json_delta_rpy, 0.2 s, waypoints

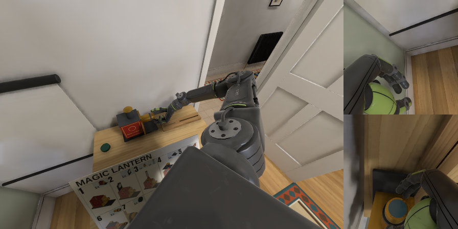R 469 -394 864, 75 65 -9, -22 13 -97, 57, tips 15 11 125, 24 83 126, 6 82 125, -10 41 61, -22 40 55. L 444 427 985, -17 1 -98, -98 9 17, 13, tips 15 -33 124, 24 -61 125, 6 -60 125, -10 -40 66, -22 -39 60. Base. Head -52 47. Camera 84 -77 1413, 41 -53 -74, -79 -61 0

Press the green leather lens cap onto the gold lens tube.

{"right": {"position": {"x": -11.2, "y": -16.4, "z": 11.6}, "rotation": {"roll": -1.9, "pitch": 0.1, "yaw": 1.4}, "grip": 0.94, "thumb": {"thumb_x": 0.0, "thumb_y": -16.9, "thumb_z": -0.1}, "index": {"index_x": 0.0, "index_y": 16.8, "index_z": -0.1}, "middle": {"middle_x": 0.1, "middle_y": 17.0, "middle_z": 0.0}, "ring": {"ring_x": 0.0, "ring_y": 0.5, "ring_z": 3.7}, "little": {"little_x": 0.9, "little_y": -0.9, "little_z": 4.1}}, "left": {"position": {"x": 0.0, "y": 0.1, "z": 0.1}, "rotation": {"roll": 0.1, "pitch": 0.0, "yaw": 0.0}, "thumb": {"thumb_x": 0.0, "thumb_y": 0.2, "thumb_z": -0.2}, "index": {"index_x": -0.2, "index_y": -0.8, "index_z": -0.1}, "middle": {"middle_x": 0.0, "middle_y": -0.1, "middle_z": 0.0}, "ring": {"ring_x": -0.1, "ring_y": 0.0, "ring_z": -0.3}, "little": {"little_x": 0.3, "little_y": 0.0, "little_z": 0.0}}, "base": {"forward": 0.1, "left": -0.1, "turn_left": 0.0}}
